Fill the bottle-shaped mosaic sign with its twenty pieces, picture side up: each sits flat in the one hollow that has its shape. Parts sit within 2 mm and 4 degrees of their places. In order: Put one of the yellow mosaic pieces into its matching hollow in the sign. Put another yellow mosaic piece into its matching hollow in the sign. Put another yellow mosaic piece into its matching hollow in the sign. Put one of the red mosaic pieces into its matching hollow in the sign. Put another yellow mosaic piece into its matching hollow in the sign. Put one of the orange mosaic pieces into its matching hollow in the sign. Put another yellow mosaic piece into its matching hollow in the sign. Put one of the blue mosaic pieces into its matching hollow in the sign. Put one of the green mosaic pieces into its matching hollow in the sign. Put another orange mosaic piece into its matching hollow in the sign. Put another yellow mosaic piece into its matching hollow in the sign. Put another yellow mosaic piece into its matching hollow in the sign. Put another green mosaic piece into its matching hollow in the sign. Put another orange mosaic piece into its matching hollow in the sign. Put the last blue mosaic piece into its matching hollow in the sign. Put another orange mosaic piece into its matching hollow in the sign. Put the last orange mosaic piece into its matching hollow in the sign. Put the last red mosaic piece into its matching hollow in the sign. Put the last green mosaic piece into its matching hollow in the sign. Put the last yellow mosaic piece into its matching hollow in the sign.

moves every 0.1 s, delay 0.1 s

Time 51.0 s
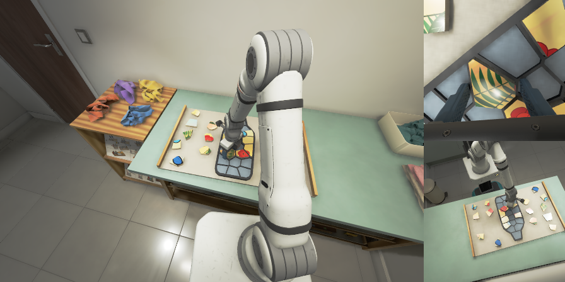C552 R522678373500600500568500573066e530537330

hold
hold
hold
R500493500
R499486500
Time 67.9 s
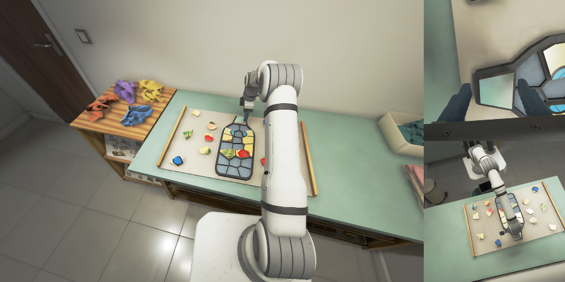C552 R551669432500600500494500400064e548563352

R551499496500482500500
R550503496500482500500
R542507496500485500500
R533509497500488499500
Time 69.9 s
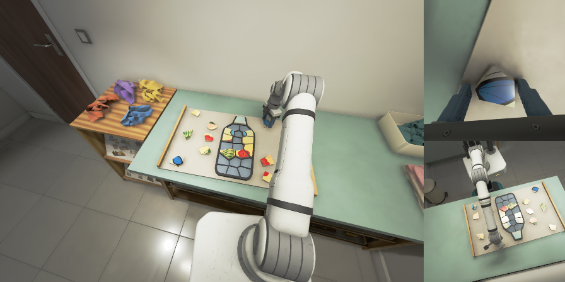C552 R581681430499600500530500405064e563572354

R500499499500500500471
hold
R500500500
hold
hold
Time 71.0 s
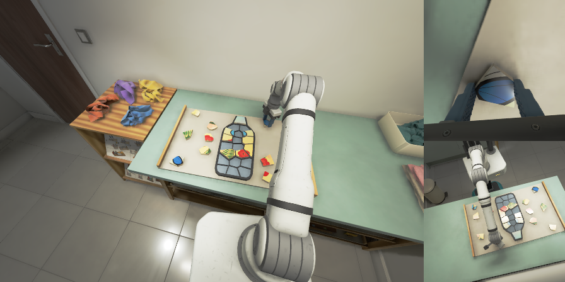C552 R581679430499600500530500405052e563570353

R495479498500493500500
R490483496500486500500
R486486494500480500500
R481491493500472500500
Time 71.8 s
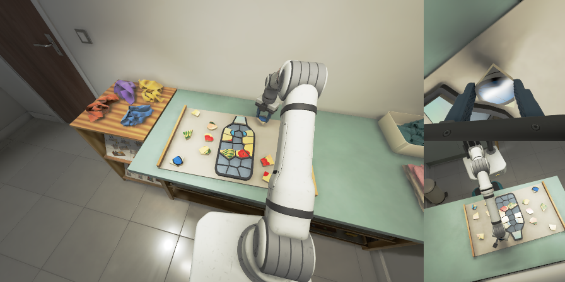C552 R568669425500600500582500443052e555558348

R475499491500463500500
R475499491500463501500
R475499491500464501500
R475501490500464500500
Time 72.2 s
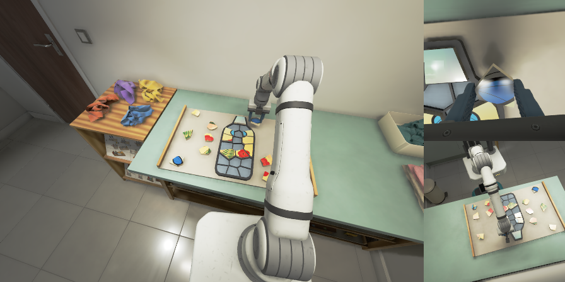C552 R557669421499600500600501495052e549554346

R475503491500464500500
R479505493500469500500
R484507494500476500500
R489507496500484500500
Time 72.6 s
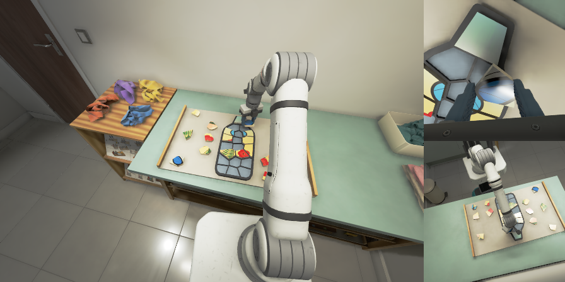C552 R547671418499600500590501543052e544553345

R493506497500491500500
R497503499500496500500
hold
hold
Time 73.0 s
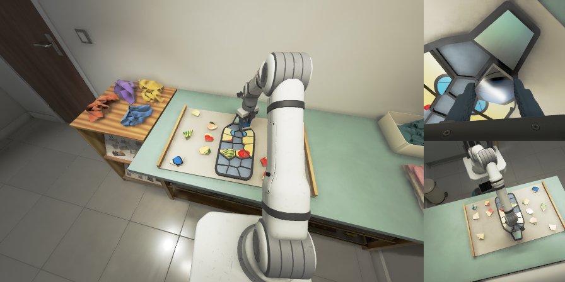C552 R545673417500600500584501554052e543553346

R500500499500500500500
hold
R500504500
R501508500
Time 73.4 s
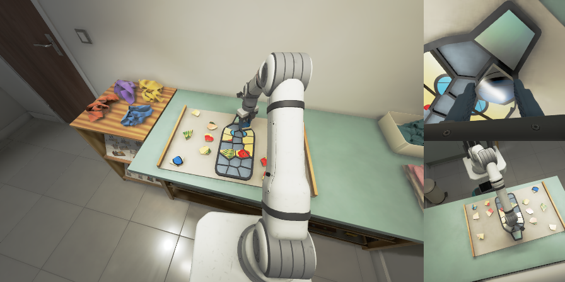C552 R545674417500600499584501554052e543554346

R501510500
R500508500
R500506500
R500505500
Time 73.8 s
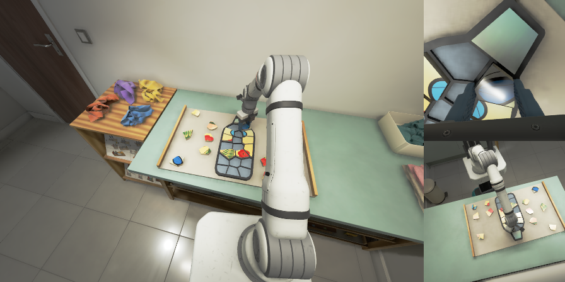C552 R545677417500600499584501554052e543556348

hold
R500501500500500500514
R500500499500500500506
hold
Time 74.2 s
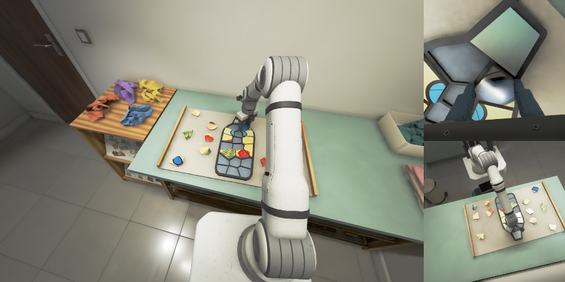C552 R545678417500600499584501554056e543557348

hold
hold
hold
R500493500
R501486500
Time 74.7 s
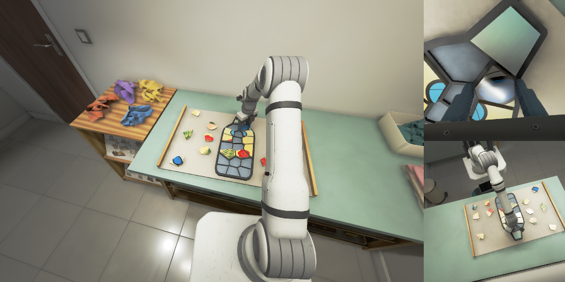C552 R545677416500600499584501554058e543556347

R505483498500501500500
R511484496500503500510
R522486494500506500500
R534489491500508500500
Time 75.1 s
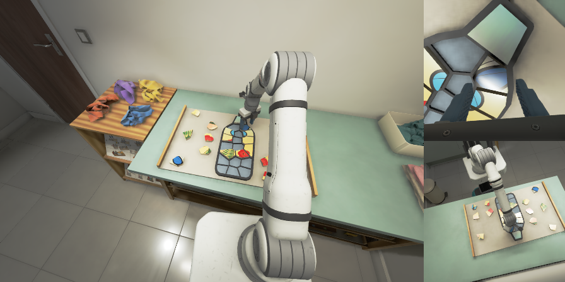C552 R550670415500600500587501550067e546551344

R547493487500511500500
R556496485500513500500
R559498483500514500500
R560499483500514500500
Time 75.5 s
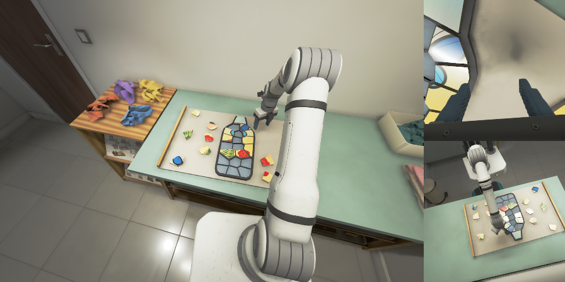C552 R573669409499600500594501533068e558549340

R560501483500514500500
R558504484500514499500
R550506487500512499500
R539508489500509500500
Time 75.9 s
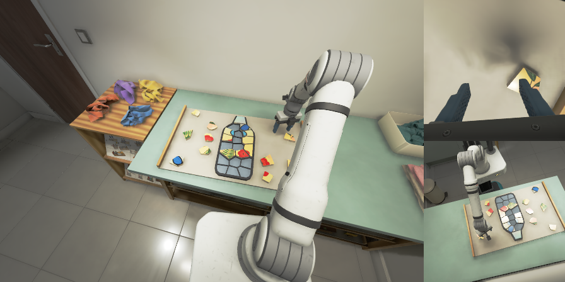C552 R597670403499600500599501513068e571550337

R526508492499506500500
R516507496500504499500
R507504499500502499500
hold
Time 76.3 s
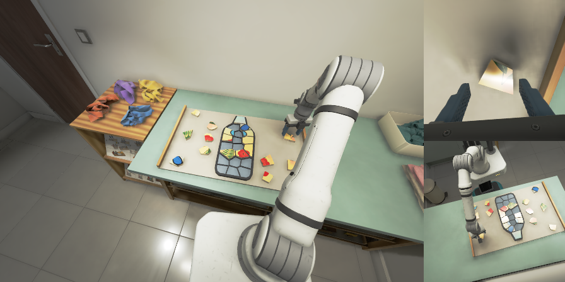C552 R605673401499600500600501507068e576553337

hold
hold
hold
R499506500
R499512500
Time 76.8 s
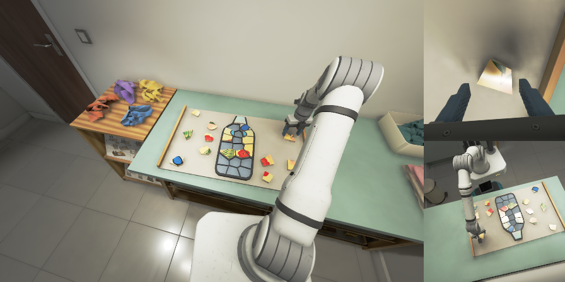C552 R605674401499600500600501507068e576553338

R499514500
R500512500
R500510500
R500507500
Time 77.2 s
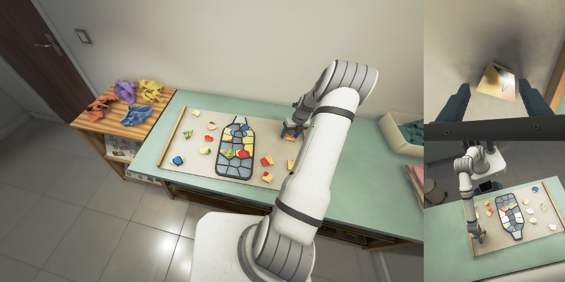C552 R605679401499600500600501507068e577556340

R500504500
R500502499
hold
R500500500
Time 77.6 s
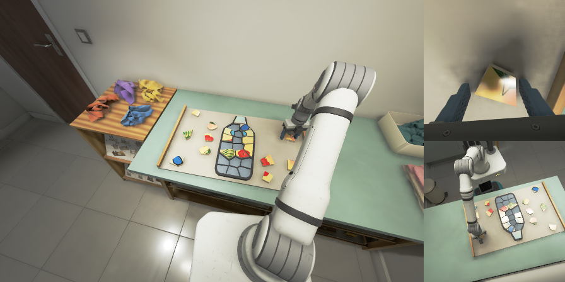C552 R605681401499600500600501507068e577557340

R500500500500499500471
hold
R500500500500500500500
hold
hold
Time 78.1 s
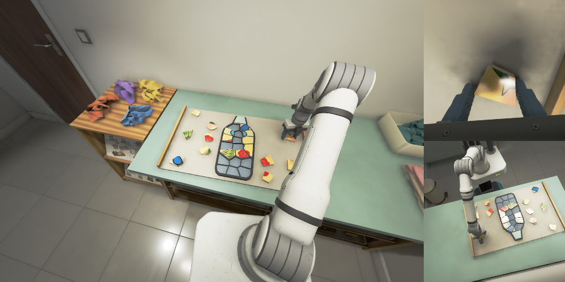C552 R605681401499600500600501507056e577557340

hold
R500492500
R499484499
R496479497
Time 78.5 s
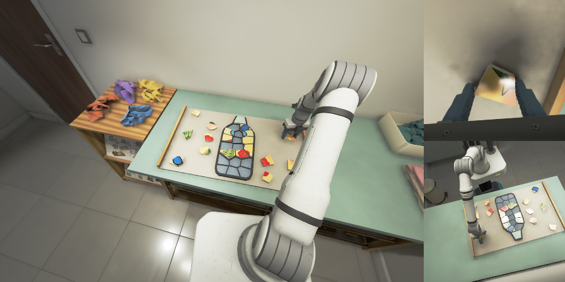C552 R605678401499600500600501507055e576555339

R490479494
R481482488500499500500
R472487481500498500500
R462491475500498500500
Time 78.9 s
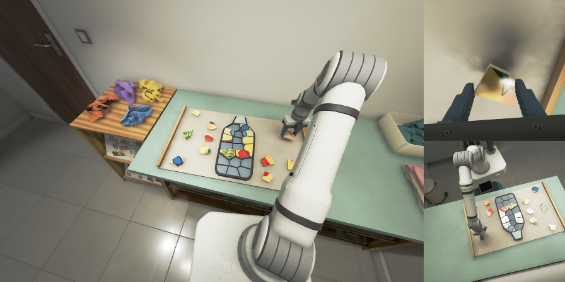C552 R597670396500600500600500509055e571546334

R454494470500497500500
R450497468500497500500
R450499468499497501500
R451500468499497501500
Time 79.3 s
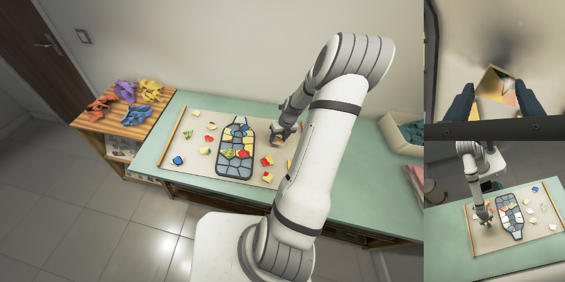C552 R577669382500600500599500513055e560536327

R451500468500497501500
R450500468500497500500
R450500468
R450500468499498501500
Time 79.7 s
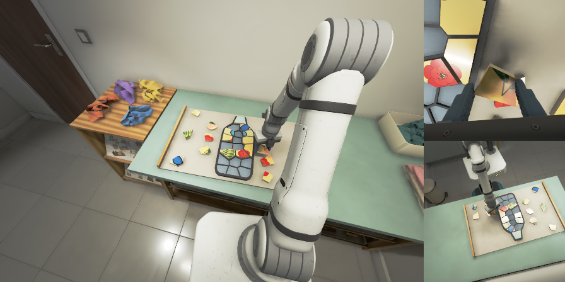C552 R555669368500600500599500517055e549530321

R451500468499497501500
R451501468500497501500
R451503469500497501500
R458505474500497500500
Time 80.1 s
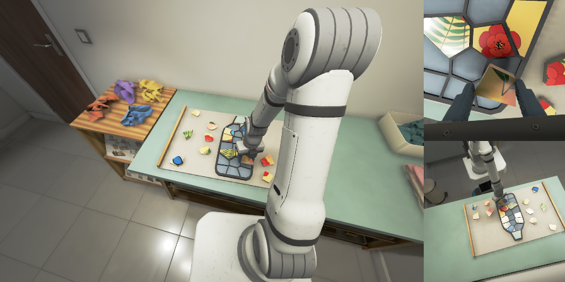C552 R534669354500600500598500521055e537526315

R468507480
R479507486499499501500
R487506491
R494503497
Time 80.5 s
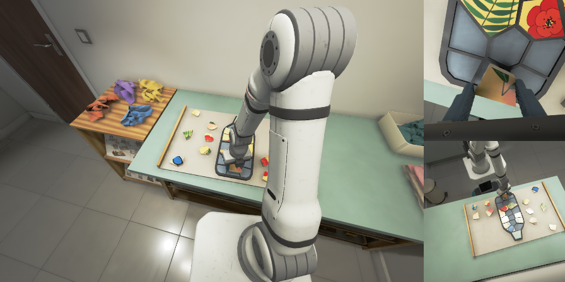C552 R524672347500600499597500523055e531526315

R498501500
hold
hold
R500504500
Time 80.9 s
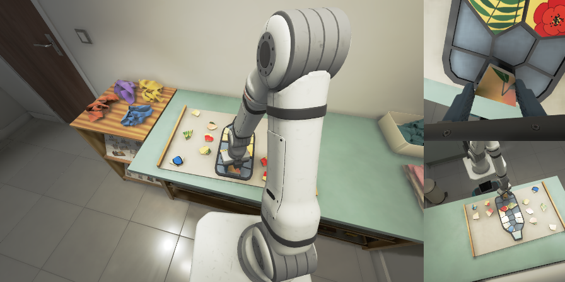C552 R523673347500600499597501523055e530526315

R500509500
R500510500
R500509500
R500506500
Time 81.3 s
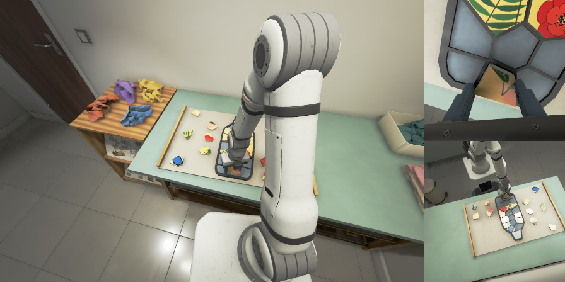C552 R523677347500600499597500523055e530529319

R500505500
hold
R500501500500500500514
R500500500500500500506
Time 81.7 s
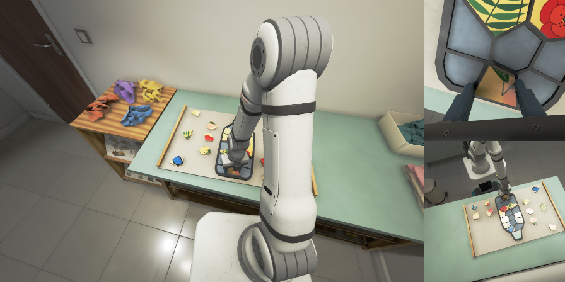C552 R523678347500600499597500523055e529530321

hold
hold
hold
hold
R500493499
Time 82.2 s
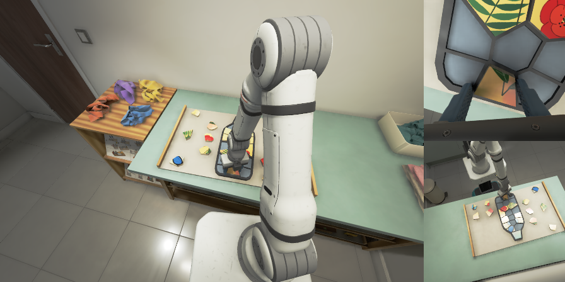C552 R523678347500600499597500523061e529530321

R501487499
R504483499500502500500
R510484499500506500494
R520486498500513500500
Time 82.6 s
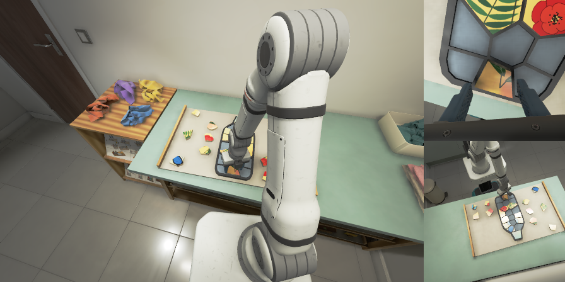C552 R525672346500600499598501519061e532526314

R531489497500519500500
R542493496500526500500
R549496495500532500500
R553500495500534499500
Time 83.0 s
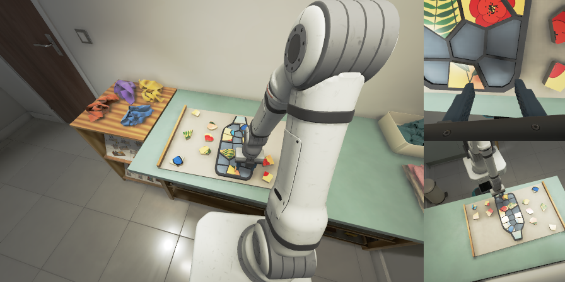C552 R542668345499600500598501481055e542523310

R552503495500533499500
R544506496500529499500
R535508497500523499500
R524508498500515499500
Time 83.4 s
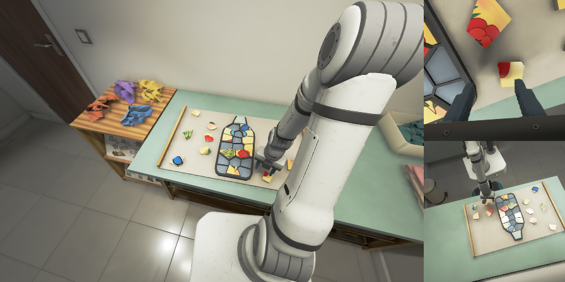C552 R561671343499600500581501442055e553525311

R515507499500509499500
hold
R501501500500501500500
R500500500
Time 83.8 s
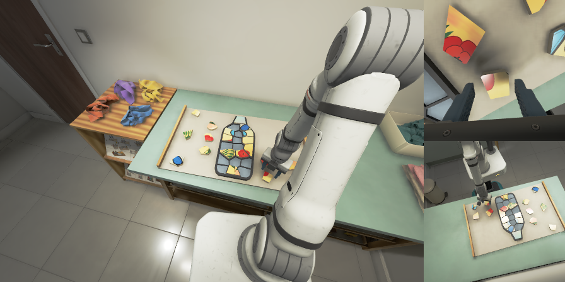C552 R565672343500600500576500435055e556526313

hold
R500501500
R500506499
R501512499
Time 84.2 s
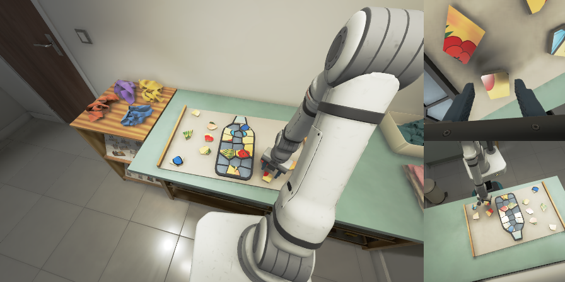C552 R565673343500600500576500435055e556527314

R501514500
R501513500
R500510500
R500507500
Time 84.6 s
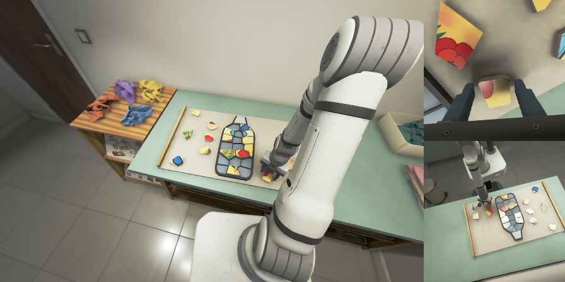C552 R565679343500600500576500435055e558530319

R500504500
R500502500
R500501500
hold
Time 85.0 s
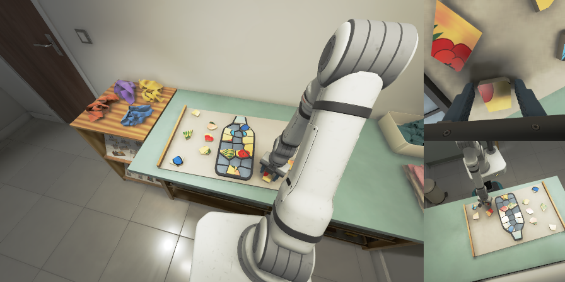C552 R565680343500600500576500435055e559531321

hold
R500500500500499500471
hold
R500500500500500500500
hold
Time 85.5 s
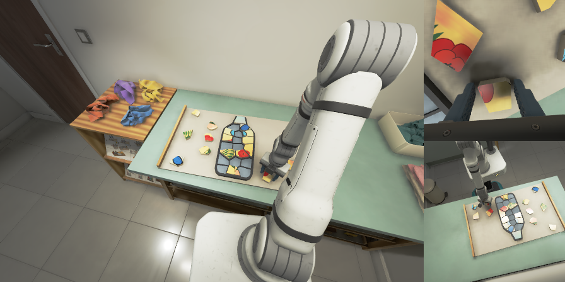C552 R565681343500600500577500436044e559531321

R500499499
hold
hold
R500500500
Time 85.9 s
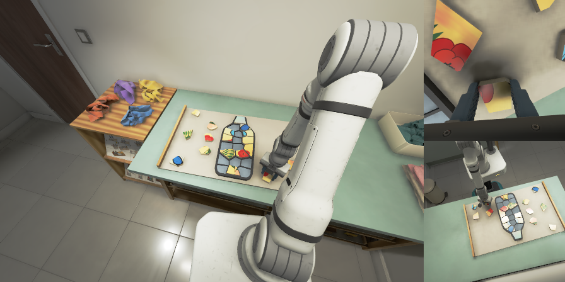C552 R565680343500600500577500436043e559531320

hold
hold
R500492500
R500484500
R498480502500497500500
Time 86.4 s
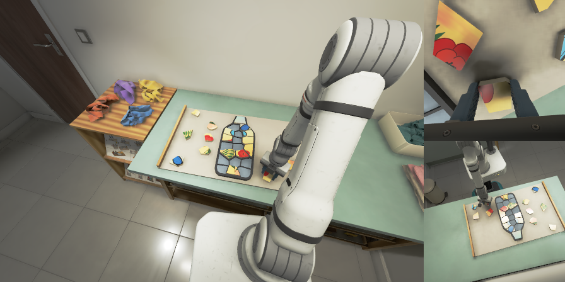C552 R565677343500600500577500436043e558529317

R496479506500493500500
R492482512500487500500
R488487518500481500500
R484492525500473500500
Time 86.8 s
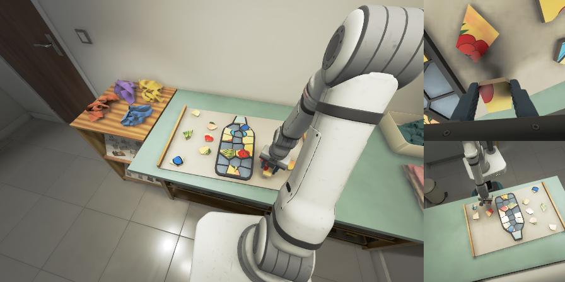C552 R562670348500600500587500451043e553525312

R481495530500468500500
R479497532500466500500
R479499532500465500500
R479500531500465500500
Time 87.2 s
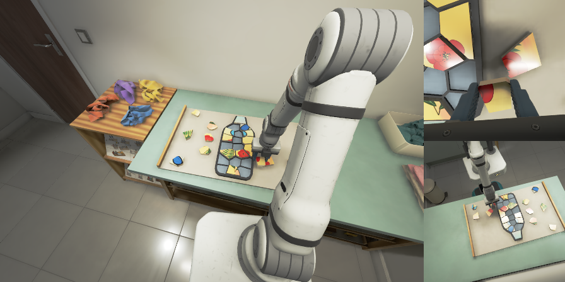C552 R553668361500600500600500500043e548527317

R479500531500465501500
R480499532500465501500
R480500532500466500500
R479500531501466500500
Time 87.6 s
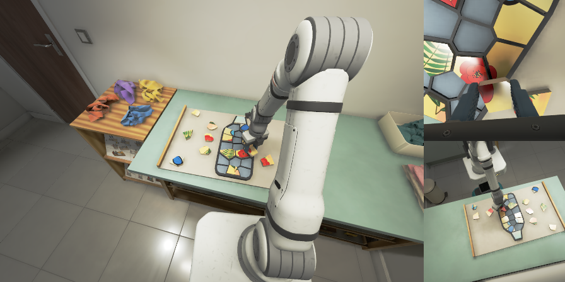C552 R544668375500600499586501551043e543532324

R479500531501465501500
R480501532500465501500
R480503531500466500500
R483506526500471500500
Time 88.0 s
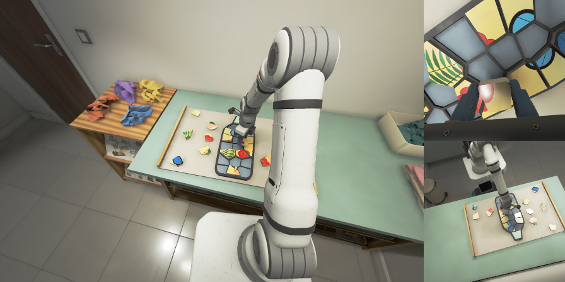C552 R535669389500600499549501587043e538537331

R487507520500477500500
R491508514501485500500
R494507508501491500500
R498504503
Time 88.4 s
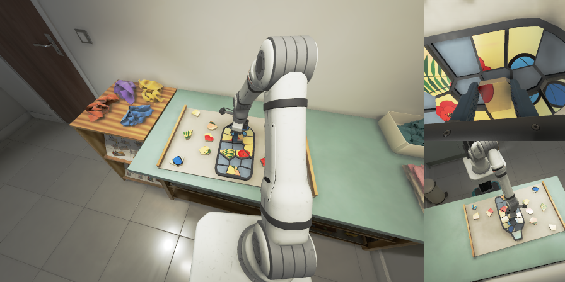C552 R531673395500600499526501597043e536542336

hold
R500499500
hold
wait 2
R500504500
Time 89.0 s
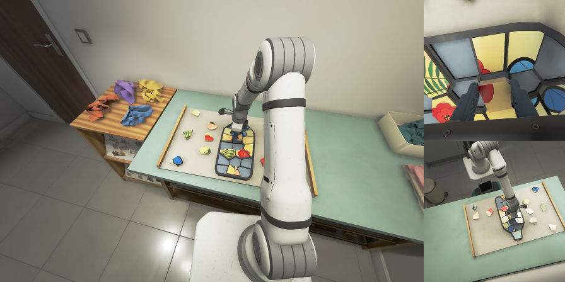C552 R531673395500600499525501597043e536542336

R500509500
R500510500
R500509500
R500506500
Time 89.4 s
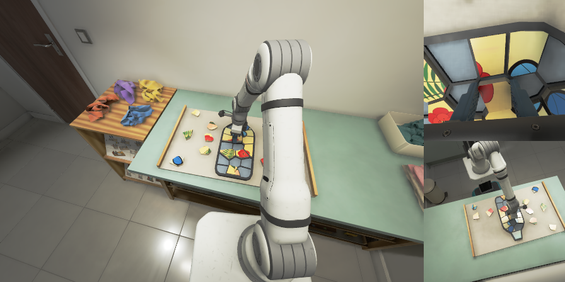C552 R531677395500600499525501597043e535545338

R500504500
R500503499
R500502499500499500514
R500501500500499500506
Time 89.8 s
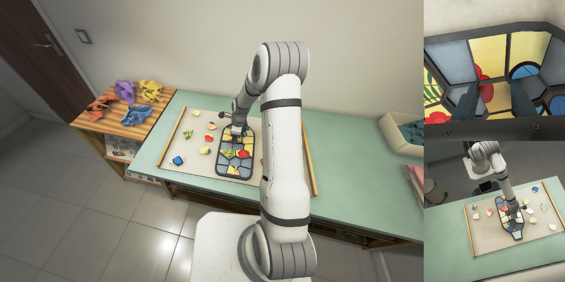C552 R531678395500600499525501597043e535545339

hold
hold
hold
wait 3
R500492500
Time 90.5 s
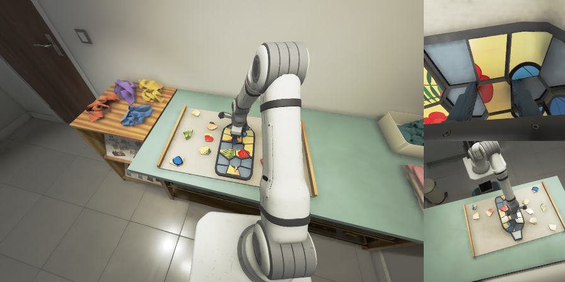C552 R531679395500600499524501597049e535545339

R499486500
R496483503500501500500
R491483508500502500504
R483486517500503501500
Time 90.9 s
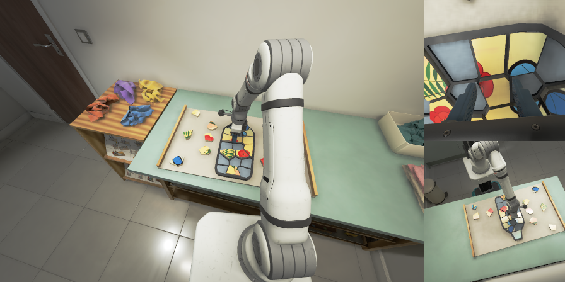C552 R529673397500600499525501597049e534543337

R475489524500504502500
R466493534501506503500
R458496541502507503500
R455498544502507504500
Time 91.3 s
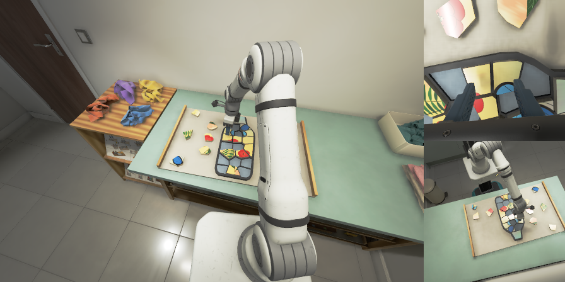C552 R517669409497600500532501595053e528548341

R455499545501507504500
R456500544501508504500
R455501544502508503500
R455501545503507503500
